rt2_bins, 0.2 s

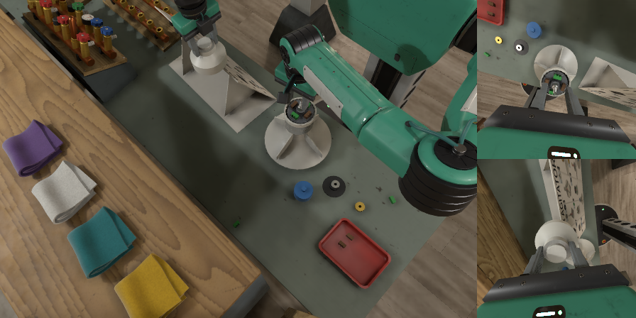R 446 -312 362, -1 1 -100, -100 8 1, 51. L 371 -46 287, 0 0 -100, 16 -99 0, 37. Camera 757 266 1076, -19 -35 -92, -72 68 -11

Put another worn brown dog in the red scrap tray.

0 128 128 128 128 128 128 159 125 132 130 128 128 191 177
